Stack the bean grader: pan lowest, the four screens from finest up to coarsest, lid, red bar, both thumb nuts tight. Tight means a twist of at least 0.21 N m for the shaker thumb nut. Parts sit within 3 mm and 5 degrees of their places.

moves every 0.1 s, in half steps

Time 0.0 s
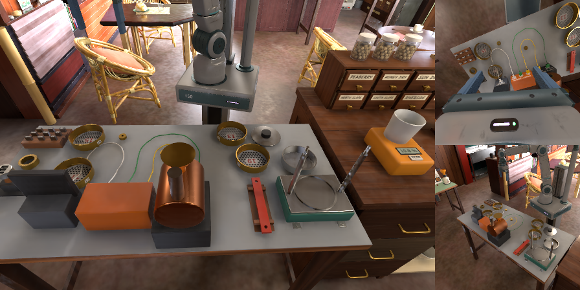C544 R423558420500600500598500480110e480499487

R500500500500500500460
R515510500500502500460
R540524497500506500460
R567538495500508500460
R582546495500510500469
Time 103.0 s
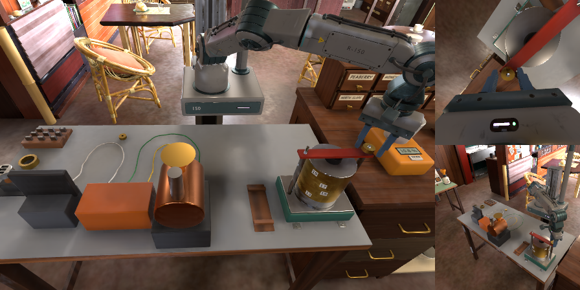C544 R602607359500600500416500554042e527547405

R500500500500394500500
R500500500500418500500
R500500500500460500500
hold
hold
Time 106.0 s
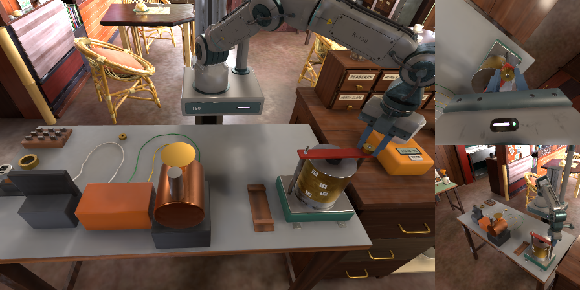C544 R602607359500600500563500423029e536538416

R501498498499608502500
R501498498499582502500
R498498499500540500500
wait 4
R498496499
hold
R496496498
hold
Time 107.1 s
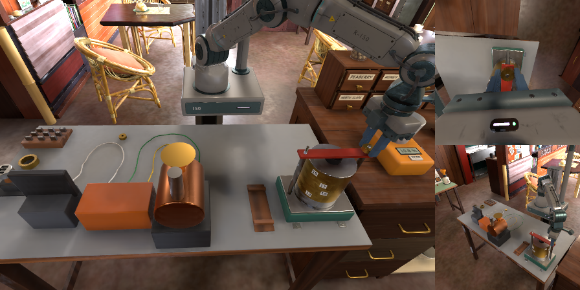C544 R602607359500600500520500402029e538536419

hold
R498496499500500500513
hold
hold
hold
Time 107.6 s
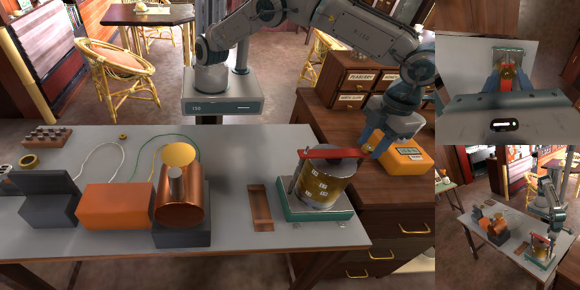C544 R602607359500600500520500402042e538536419

R500500500500476500500
R498500499500434500500
R498500499500404500500
R499500502500394500500e483508482
R499500502500392500500
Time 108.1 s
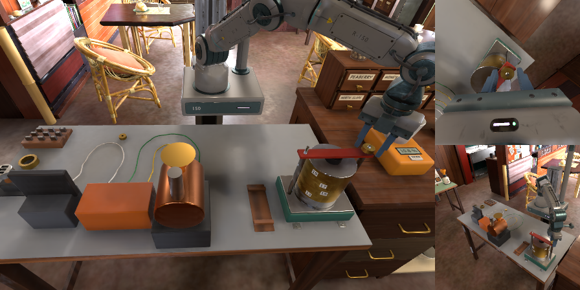C544 R602606359500600500580500440042e536537416

R500500500500394500500
R500500500502394501500
R500500500502394501500
R498500499500394500500
R500500500501394498500e485512483
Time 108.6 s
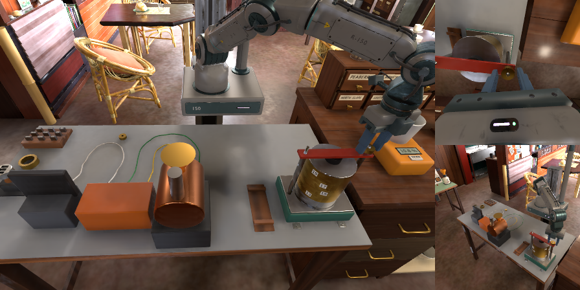C544 R602606359500600500593500536042e533539413

R500500500502394501500
R500500500500394500500
R500500500500394500500
R500500500500392500500
R500500500500392500500e487516484
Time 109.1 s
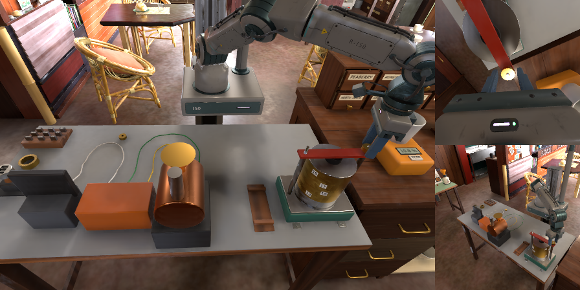C544 R602607359500600500520500598042e530543410

R500500500500394500500
R498500499502394501500
R500500500502394501500
R499500502500394500500
R500500500501394498500
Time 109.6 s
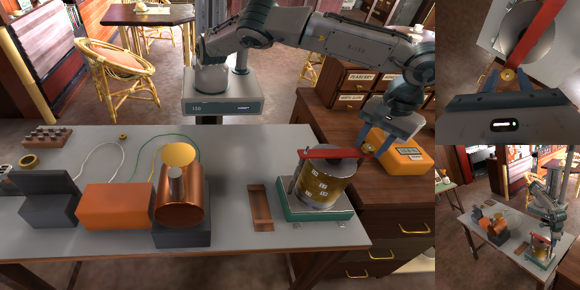C544 R602607359500600500428500570042e527546406

R500498500501394498500e491516485
R500500500500394500500
R498500499500418500500
R499500502500460500500
R500500500
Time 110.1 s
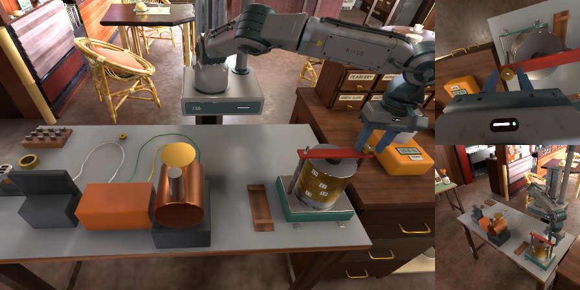C544 R602607359500600500400500509042e526549404

hold
R500500500500500500460
R500500500500500500460
R500500500500500500467
hold
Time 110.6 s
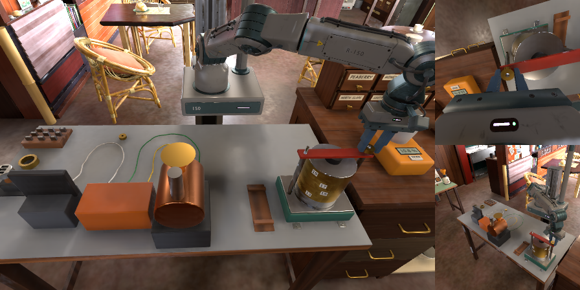C544 R602607359500600500400500509028e526549404

R500500500500524500500
R500500500500568500500
R500500500500596500500e504490506
R500500500500604500500
R500500500500606500500
